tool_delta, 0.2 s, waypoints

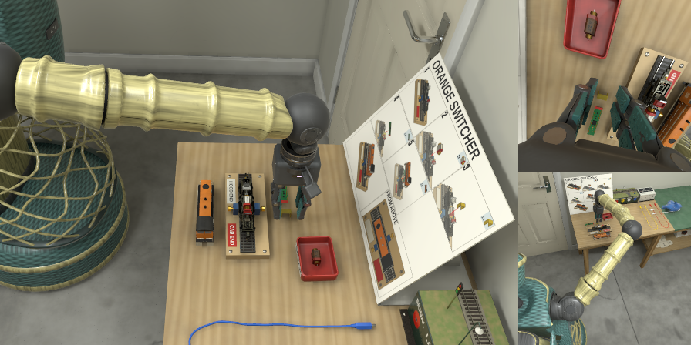R 115 841 674, 0 100 0, -100 0 -4, 34. Camera 1715, 5 74 67, 100 -7 0

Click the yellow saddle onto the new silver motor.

R500501522500500500500
